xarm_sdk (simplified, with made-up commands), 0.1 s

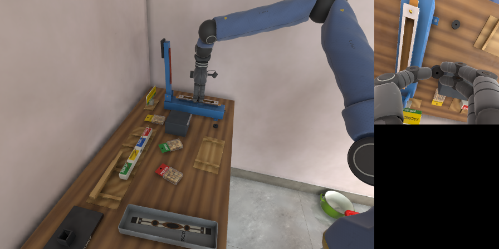R 429 -872 141, 1 0 -100, 18 98 0, 15, tips 0 -21 158, 15 17 160, -15 17 160. Base. Camera 683 -2 679, -19 -76 -62, -98 18 7
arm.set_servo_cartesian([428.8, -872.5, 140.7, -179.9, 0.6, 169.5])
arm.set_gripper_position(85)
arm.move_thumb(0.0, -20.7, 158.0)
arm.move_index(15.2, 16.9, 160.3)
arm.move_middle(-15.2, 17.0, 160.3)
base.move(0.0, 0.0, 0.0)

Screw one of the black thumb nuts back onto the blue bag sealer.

arm.set_servo_cartesian([451.8, -919.5, 139.4, -179.8, 0.6, 180.8])
arm.set_gripper_position(4)
arm.move_thumb(0.0, -14.6, 155.8)
arm.move_index(15.2, 10.9, 157.7)
arm.move_middle(-15.2, 10.6, 157.4)
